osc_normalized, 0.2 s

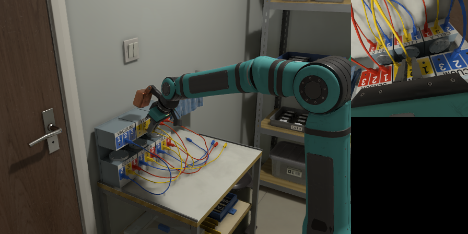R 786 83 190, 52 16 -84, -30 95 0, 12. Base. Camera -283 763 769, 74 -55 -39, -61 -79 -2

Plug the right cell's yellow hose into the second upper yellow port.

[0.013, 0.005, 0.002, 0.000, 0.000, 0.000, 0.99, 0.000, 0.000, 0.000]
